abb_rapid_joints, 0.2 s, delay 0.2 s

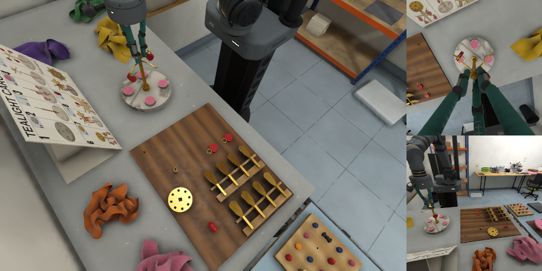R joints -40 64 15 107 -18 68 117, 477 -30 189, 0 0 -100, 35 -94 0, 22. Torso joints 714. Base. Camera 710 487 700, -35 -29 -89, -75 66 8
MoveAbsJ [-40.3,64.4,15.2,107.0,-18.4,67.9,117.0], vmax, fine, tool0;
g_MoveTo 21.7;
Set_torso [713.6];
Set_base [0.0,0.0,0.0];

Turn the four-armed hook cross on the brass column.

MoveAbsJ [-40.3,64.3,15.2,107.0,-18.4,67.8,116.5], vmax, fine, tool0;
g_MoveTo 35.9;
Set_base [0.0,0.1,0.0];
